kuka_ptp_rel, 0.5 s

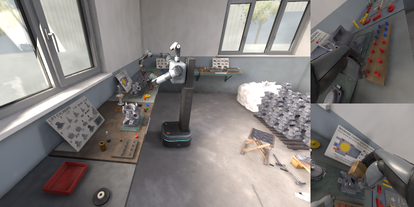R joints 31 106 -10 126 83 -79 62, 519 -360 379, 0 -1 -100, 94 -34 0, 42, tips 16 14 123, 26 73 124, 6 73 124, -15 73 121. L joints 63 -2 -81 84 30 -55 48, 410 -321 66, 4 -7 -100, -51 86 -8, 20, tips 17 -29 124, 25 -65 125, 6 -65 125, -13 -40 67. Torso joints 651. Base. Camera 397 1685 722, -3 -90 -44, -100 4 -1

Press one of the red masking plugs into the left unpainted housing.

R: GRIP(27.3)
L: PTP_REL {A1 -0.67, A2 -0.24, A3 -0.53, A4 -1.87, A5 -0.26, A6 1.70, A7 -0.62}
L: GRIP(18.0)
L: SET_thumb({thumb_x -0.1, thumb_y -2.6, thumb_z 0.1})
L: SET_index({index_x 0.2, index_y 1.3, index_z 0.0})
L: SET_middle({middle_x 0.0, middle_y 1.6, middle_z 0.0})
